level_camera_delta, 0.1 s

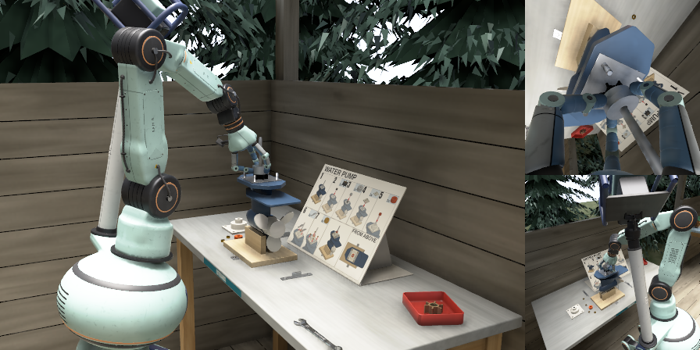R -18 314 1654, 41 89 19, 81 -45 38, 44, tips 0 -17 133, 33 18 148, -31 16 148. Base. Camera 1313, 0 20 98, 100 0 0

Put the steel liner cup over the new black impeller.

R499509500500500500485t500501500i495498499m505498499 B500500500
